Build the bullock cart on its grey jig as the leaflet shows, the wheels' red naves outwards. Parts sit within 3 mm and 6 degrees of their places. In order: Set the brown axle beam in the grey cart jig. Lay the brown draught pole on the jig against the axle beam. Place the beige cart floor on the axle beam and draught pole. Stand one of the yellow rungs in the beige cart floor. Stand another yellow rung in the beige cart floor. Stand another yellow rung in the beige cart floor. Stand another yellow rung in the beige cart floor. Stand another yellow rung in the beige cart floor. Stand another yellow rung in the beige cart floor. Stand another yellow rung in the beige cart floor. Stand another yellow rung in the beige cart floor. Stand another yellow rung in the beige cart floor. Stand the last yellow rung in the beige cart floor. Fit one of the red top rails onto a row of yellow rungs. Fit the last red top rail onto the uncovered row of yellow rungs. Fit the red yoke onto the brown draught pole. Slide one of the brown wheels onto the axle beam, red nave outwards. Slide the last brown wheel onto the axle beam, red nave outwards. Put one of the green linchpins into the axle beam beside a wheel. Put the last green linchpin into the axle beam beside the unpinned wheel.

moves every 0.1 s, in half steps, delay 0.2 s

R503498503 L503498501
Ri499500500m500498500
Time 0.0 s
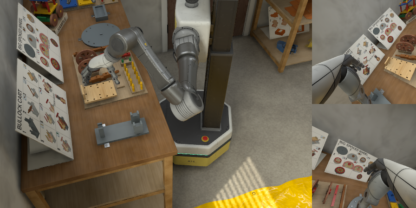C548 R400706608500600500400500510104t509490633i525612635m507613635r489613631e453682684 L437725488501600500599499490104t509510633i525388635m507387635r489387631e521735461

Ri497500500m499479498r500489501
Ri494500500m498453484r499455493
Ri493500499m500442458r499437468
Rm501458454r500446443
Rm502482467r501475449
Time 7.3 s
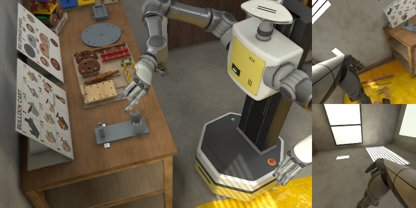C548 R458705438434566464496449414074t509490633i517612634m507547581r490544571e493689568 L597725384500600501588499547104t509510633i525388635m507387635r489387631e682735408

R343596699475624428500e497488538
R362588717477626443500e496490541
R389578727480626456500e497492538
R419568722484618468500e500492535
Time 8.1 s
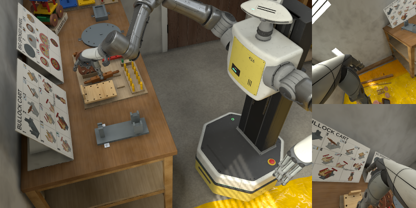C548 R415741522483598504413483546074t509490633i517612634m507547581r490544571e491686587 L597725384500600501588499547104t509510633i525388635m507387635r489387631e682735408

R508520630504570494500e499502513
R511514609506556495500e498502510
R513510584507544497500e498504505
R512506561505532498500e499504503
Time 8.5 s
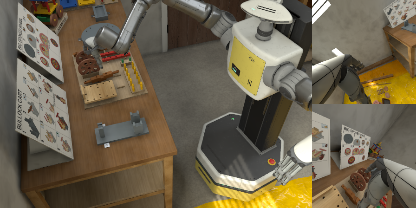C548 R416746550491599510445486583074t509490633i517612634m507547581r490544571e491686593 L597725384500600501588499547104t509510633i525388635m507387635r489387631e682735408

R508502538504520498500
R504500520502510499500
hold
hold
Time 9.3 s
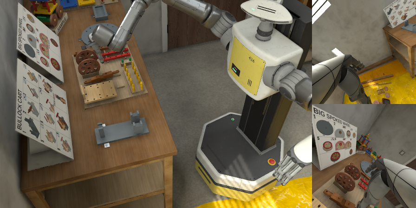C548 R418747559494599514460484590074t509490633i517612634m507547581r490544571e491686594 L597725384500600501588499547104t509510633i525388635m507387635r489387631e682735408

hold
hold
R502498504
hold
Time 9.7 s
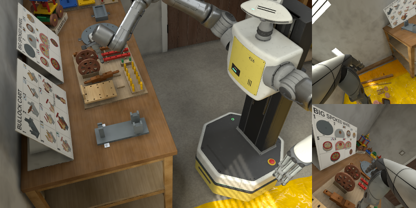C548 R418747559494599514460484590074t509490633i517612634m507547581r490544571e491686595 L597725384500600501588499547104t509510633i525388635m507387635r489387631e682735408

hold
hold
hold
hold
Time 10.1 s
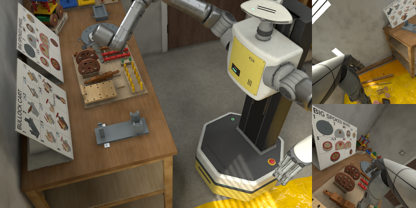C548 R418747559494599514460484590074t509490633i517612634m507547581r490544571e491686595 L597725384500600501588499547104t509510633i525388635m507387635r489387631e682735408

hold
R502512504t501504501i500492502 L481498506500504500500
R502524504t501508501i499488502 L458496510500508500500
R500530504t502510500i500487501 L434494514500512500500
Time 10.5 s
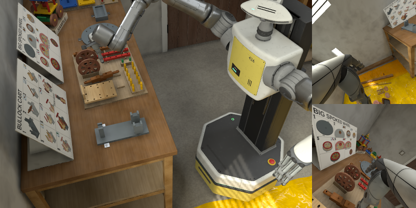C548 R418748559494599514460484590072t509491633i517611634m507547581r490544571e491686595 L596725384500600501589499546104t509510633i525388635m507387635r489387631e682734408

R500528504t502511500i500489500 L416494518500514500500
R500528504t502510500i500490500 L408494519498516501500
R502530504t502510500i500490500 L406494520499516503500
R501530502t502510500i500489500 L406494520499516503500
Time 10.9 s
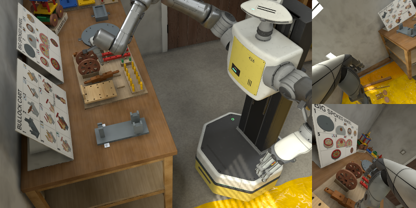C548 R418754560494599514460484590051t511504634i517594636m507547581r490544571e490689595 L579725387502600501593498537104t509510633i525388635m507387635r489387631e676721407

R501528502t502511500i500489500 L405494518499516503500
R502528504t502511500i500489500e494510492 L403494519499516503500
R502528504t502509500i500489500 L403494519500516504500
R501528502t501508500i499494500 L406494520500516504500e424422521
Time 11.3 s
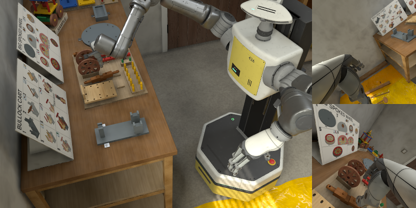C548 R418761560494599514460484590031t513517634i517581636m507547581r490544571e488691595 L559724390502600501597498526104t509510633i525388635m507387635r489387631e665700410

R501530502t501507500i500495499 L405494518499516503500
R501528502t499500500i500495499 L405496518499516503500
R502528504t500512497i502482495m500500498r500500498 L403494519499516503500
R502528504t500501500i500500501m500500499r499500500 L403494519499516503500
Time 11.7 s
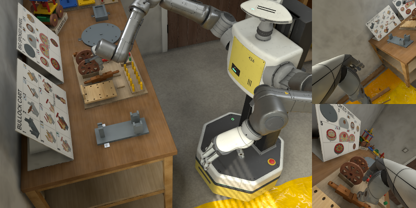C548 R418767559494599514460484590019t514525634i517573635m507547580r490544571e487693594 L539723394502600501599498514104t509510633i525388635m507387635r489387631e648685415

R501528502t500503500i499504501m500500501 L405492518499516503500
R503528501t500507499i500497499m500500499r499500500 L407494517500516504500
R503528501t500500501i499503501m500500501r500500501 L410494518500516504500
R501528502i500504501 L426496515499514503500e417516504
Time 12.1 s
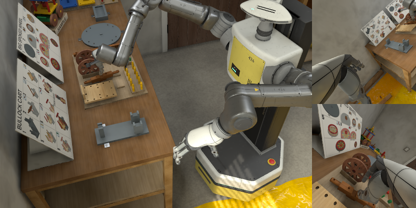C548 R418774560494599514460484590012t515530633i517569635m507547580r489544571e486696594 L518722397501600501600499502104t509510633i525388635m507387635r489387631e627679420

R501526502m500500501 L447496513499510503500e439536486
R503516503 L474496505499504503500e468534482
R504502500
hold
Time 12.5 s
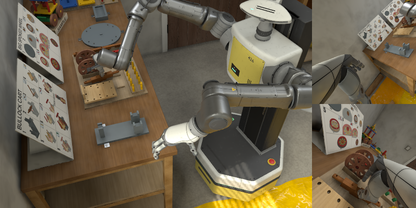C548 R418780560494599514460485590015t515529634i517573636m507547580r489544572e485699594 L506722400501600500600499495104t509510633i525388635m507387635r489387631e615683419

hold
hold
hold
hold
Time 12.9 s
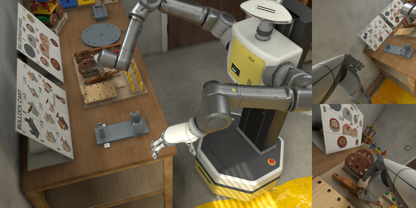C548 R418779560494599514460485590015t515529634i517573636m507547580r489544572e485699594 L506722399500600500600500495104t509510633i525388635m507387635r489387631e615684418

L503498503
hold
hold
hold
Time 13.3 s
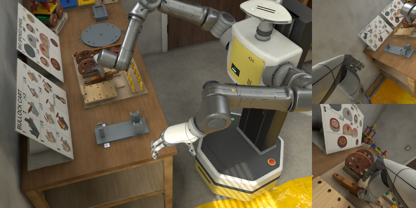C548 R418779560494599514460485590015t515529634i517573636m507547580r489544572e485699594 L506722400500600500600500495104t509510633i525388635m507387635r489387631e616684418

R502508499502498499500
R502518499
R503526501502498499500e493514485
R503528501e493516485
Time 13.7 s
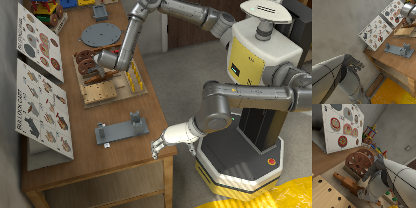C548 R418781559494599515459484590015t515529634i517573636m507547580r489544572e484700593 L506722399500600500600500495104t509510633i525388635m507387635r489387631e616684418

R503526501e495516489
R501520502
R501508502
hold
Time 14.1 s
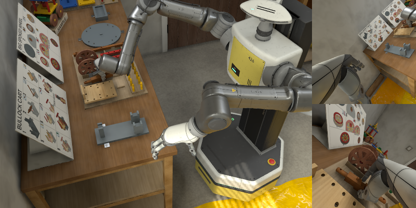C548 R418787559494599516458484589015t515529634i517573636m507547580r489544572e483702591 L506722399500600500600500495104t509510633i525388635m507387635r489387631e616684418

R503498501
hold
hold
hold
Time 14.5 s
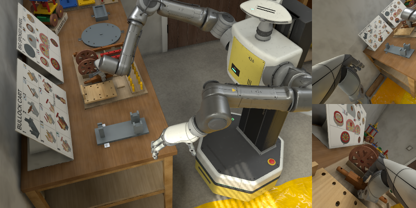C548 R418787559494599515458484589015t515529634i517573636m507547580r489544572e483702591 L506722400500600500600500495104t509510633i525388635m507387635r489387631e616684418

Rt501505500i500496500
Rt501506500i500494500
Rt501506500
Rt501505500i500494500
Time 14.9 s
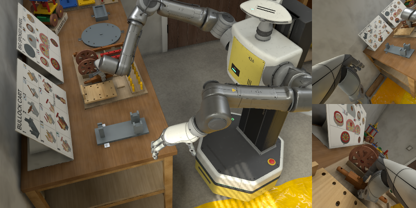C548 R418787559494599515458484589010t515532634i517570636m507547580r489544572e483702591 L506722400500600500600500495104t509510633i525388635m507387635r489387631e616684418

Rt501508497i501491497r500500499
Rt502523492i504476491m500500497r500500497
Rt504536483i507465482
Rt505540481i507463481m500500496r500500497
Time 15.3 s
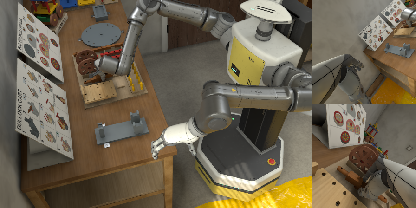C548 R418787559494599515458484589007t516533634i517566635m507547580r489544571e483702591 L506722400500600500600500495104t509510633i525388635m507387635r489387631e616684418

R503492501t505540481m500500497r500500497
R503480501t505539481m500500497r500500497
R505464498500496500500t505539481i507463480m500500497r500500497
R510448489500492500500t505539481m500500497r500501497
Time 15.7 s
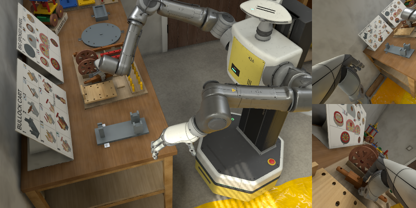C548 R418786559494599515458484589006t516535634i517566635m507547575r489544567e484702592 L506722400500600500600500495104t509510633i525388635m507387635r489387631e616684418

R523440468503482501500t505539481m500500497r500501497
R539438441503472501500t505539481m500500497r500501497e518460486
R551444423503464503500t505539481m500500497r500501497e519458478
R555454417503460503500t505539481m500500497e518464477
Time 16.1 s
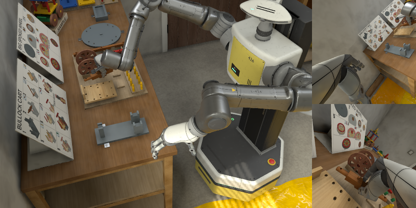C548 R422774552492598516447482583006t516535634i517566635m507547572r489545563e487694592 L506722400500600500600500495104t509510633i525388635m507387635r489387631e616684418

R555466417503456503500t505539481m500501497r500501498e514474478
R555474417503454503500t505539481r500501499e513478479
R554478419502452505500t505539481e512480482
R553484422502452505500t505539481e511484484
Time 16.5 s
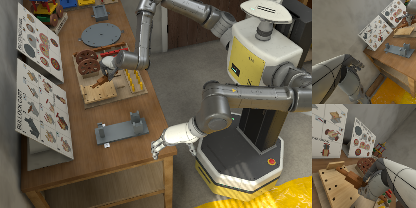C548 R434766534484598515424478562006t516535634i517566635m507548568r489546560e490687588 L506722399500600500600500495104t509510633i525388635m507387635r489387631e616684418

R553486422500452504500t505539481e509488485
R553488422500450504500t505539481e507492486
R555488421500450504500t505539481e506494484
R555492421500452504500t505539481e503498481
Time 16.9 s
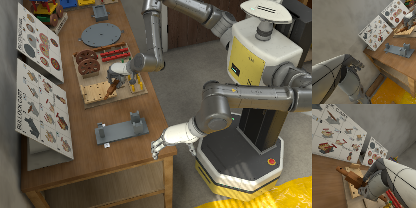C548 R444763516475596509409474531006t516535634i517566635m507548568r489547560e493683585 L506722399500600500600500495104t509510633i525388635m507387635r489387631e616684418

R554496419498452505500t505539481e501502478
R555498417498454505500t505539481e500506471
R556502414497458503500t505539481e499510463 L502498504
R557506411497462503500t505539481e499514454
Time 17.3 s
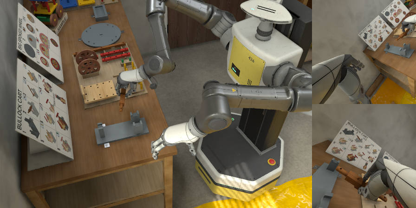C548 R455762498470595501405470498006t516535634i517566635m507548568r489547560e494683580 L506722399500600500600500495104t509510633i525388635m507387635r489387631e616684418

R551514423497470503500t505539481e499518452
R538522444496480502500t505539481e497522460
R520526467497490499500t505539481
R508526488497496499500t505539481
